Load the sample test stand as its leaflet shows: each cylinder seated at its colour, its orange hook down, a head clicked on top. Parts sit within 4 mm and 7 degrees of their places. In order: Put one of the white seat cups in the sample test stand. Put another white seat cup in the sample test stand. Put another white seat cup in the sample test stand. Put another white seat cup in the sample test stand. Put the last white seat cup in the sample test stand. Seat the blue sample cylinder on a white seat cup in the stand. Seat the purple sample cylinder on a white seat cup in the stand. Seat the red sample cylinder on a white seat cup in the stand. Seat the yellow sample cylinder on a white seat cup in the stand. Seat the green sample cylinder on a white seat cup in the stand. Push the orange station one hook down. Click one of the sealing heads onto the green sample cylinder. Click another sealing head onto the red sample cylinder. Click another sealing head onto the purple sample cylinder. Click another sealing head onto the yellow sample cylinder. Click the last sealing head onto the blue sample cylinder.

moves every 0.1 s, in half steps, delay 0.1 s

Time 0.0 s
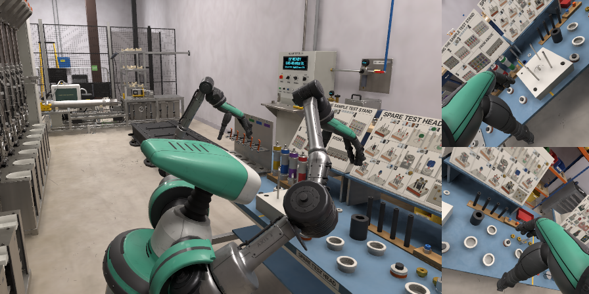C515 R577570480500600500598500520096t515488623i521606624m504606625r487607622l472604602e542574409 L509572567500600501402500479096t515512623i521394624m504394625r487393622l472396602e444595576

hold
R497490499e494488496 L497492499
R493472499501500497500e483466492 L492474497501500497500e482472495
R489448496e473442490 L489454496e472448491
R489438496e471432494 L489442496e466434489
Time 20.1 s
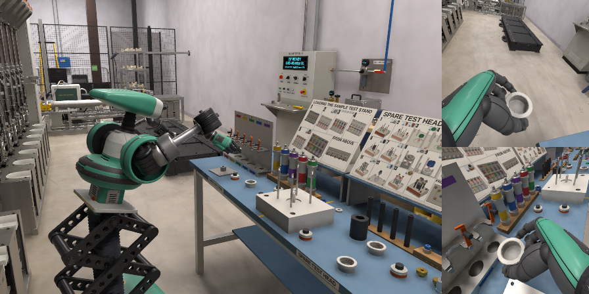C515 R519621683558568545561500420034t515512624i515578625m506545563r490543556l478542550e482566603 L418611761564568536549500413034t515488624i515421625m506455562r490457556l478458551e322615721

R566580505500510500500
R553558504501508497500
R536546501
R519524502500502500500
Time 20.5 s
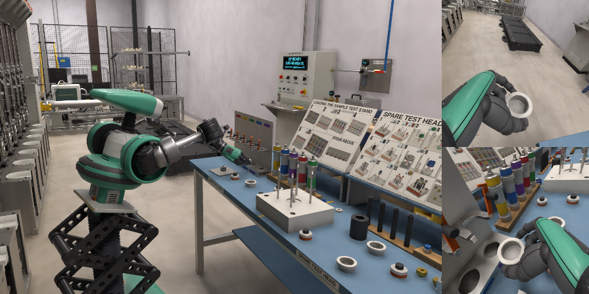C515 R529634684561568541556500417034t515512624i515578625m506545563r490543556l478542550e484576607 L418611761564568536549500413034t515488624i515421625m506455562r490457556l478458551e322615721

hold
hold
hold
hold
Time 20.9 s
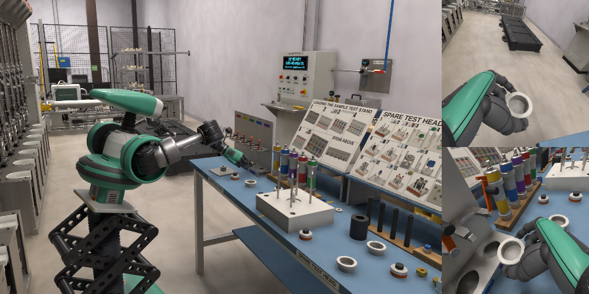C515 R530635684561568541556500417034t515512624i515578625m506545563r490543556l478542550e484577607 L418611761564568536549500413034t515488624i515421625m506455562r490457556l478458551e322615721

hold
R517504508503500492500e503518505
R534510515507500486500e505536511
R553516524508500483500e502548519
R564512528507500486500e498550521
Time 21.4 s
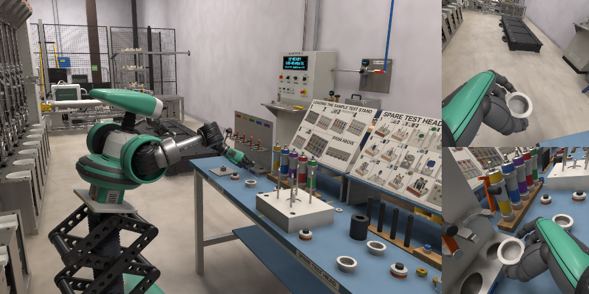C515 R535637686565564542555499417034t515512624i515578625m506545563r490543556l478542550e484582609 L418611761564568536549500413034t515488624i515421625m506455562r490457556l478458551e322615721

R560506525506500489500e495542522
R546502519
R525500511502500495500
R508502503501500497500
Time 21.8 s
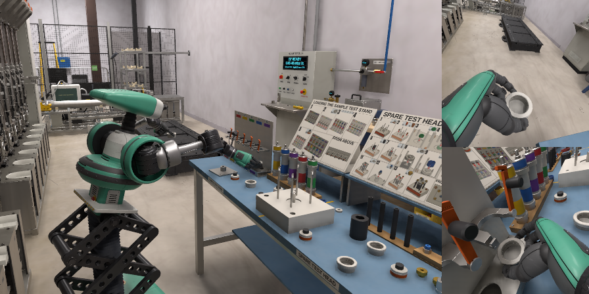C515 R546638691568558544555498417034t515512624i515578625m506545563r490543556l478542550e483589613 L418611761564568536549500413034t515488624i515421625m506455562r490457556l478458551e322615721

R500506500
R500506500
R500506500
R497506499
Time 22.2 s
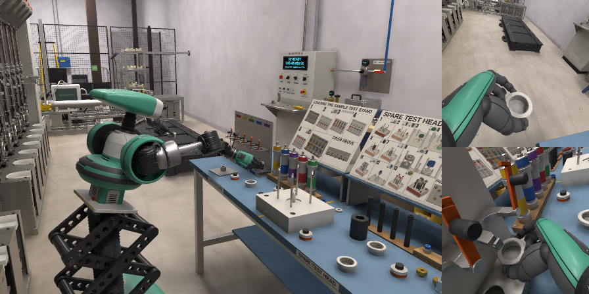C515 R546639691569558544555498417034t515512624i515578625m506545563r490543556l478542550e483590614 L418611761564568536549500413034t515488624i515421625m506455562r490457556l478458551e322615721

R497504497
R494502496
R495500498497500508500
R500500500493498514500
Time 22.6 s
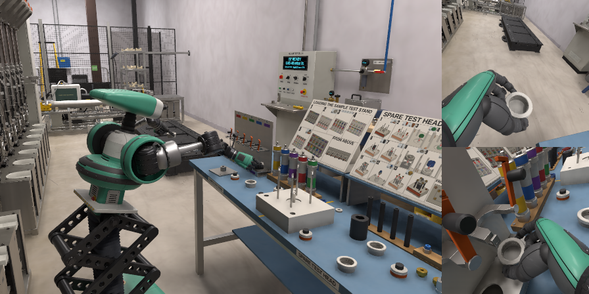C515 R546640691569558544555498417034t515512624i516578625m506545563r490543556l478542550e483590613 L418611761564568536549500413034t515488624i515421625m506455562r490457556l478458551e322615721

R503502503493500519500t501519498i501485498
R505504502492500517500
R503508501494500511500
R504510498i501484497
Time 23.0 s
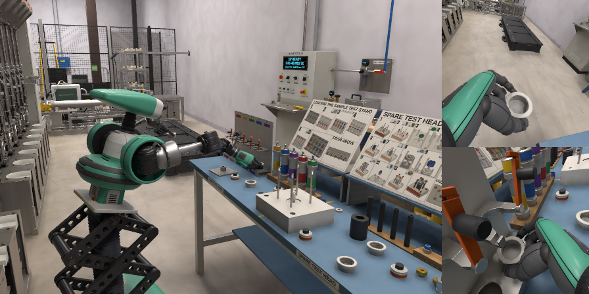C515 R546642692561568541556500417032t516514625i515577625m506545563r490543556l478542550e482590614 L418611761564568536549500413034t515488624i515421625m506455562r490457556l478458551e322615721

Rt501517497
hold
hold
R500508500t500513499i501489499
Rt500505500i500496500
